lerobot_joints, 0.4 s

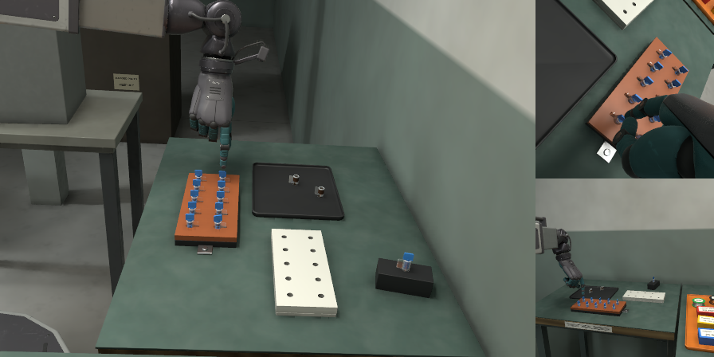R joints 2 83 120 -13 -90 102, 641 -45 81, 4 38 -92, -24 -89 -38, 0, tips 33 78 94, 29 111 115, 5 29 74, -8 26 68, -19 29 66. Torso joints 679. Base. Camera 449 -970 495, 27 84 -46, 96 -28 7
{"j1.pos": 1.9, "j2.pos": 83.3, "j3.pos": 120.2, "j4.pos": -13.5, "j5.pos": -89.6, "j6.pos": 102.1, "grip.pos": 0, "thumb_x.pos": 33.1, "thumb_y.pos": 78.3, "thumb_z.pos": 94.3, "index_x.pos": 29.2, "index_y.pos": 110.5, "index_z.pos": 115.3, "middle_x.pos": 5.3, "middle_y.pos": 28.8, "middle_z.pos": 73.9, "ring_x.pos": -7.7, "ring_y.pos": 26.2, "ring_z.pos": 68.0, "little_x.pos": -19.1, "little_y.pos": 28.7, "little_z.pos": 65.9, "t1.pos": 679.3, "forward.pos": 0.0, "left.pos": 0.0, "turn_left.pos": 0.0}

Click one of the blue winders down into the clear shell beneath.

{"j1.pos": 1.9, "j2.pos": 82.3, "j3.pos": 120.9, "j4.pos": -13.5, "j5.pos": -88.7, "j6.pos": 102.5, "grip.pos": 0, "thumb_x.pos": 33.1, "thumb_y.pos": 78.0, "thumb_z.pos": 93.8, "index_x.pos": 29.2, "index_y.pos": 110.3, "index_z.pos": 115.4, "middle_x.pos": 5.3, "middle_y.pos": 28.7, "middle_z.pos": 74.5, "ring_x.pos": -7.9, "ring_y.pos": 26.2, "ring_z.pos": 68.1, "little_x.pos": -18.1, "little_y.pos": 28.7, "little_z.pos": 63.9, "t1.pos": 679.3, "forward.pos": -0.1, "left.pos": 0.0, "turn_left.pos": 0.0}
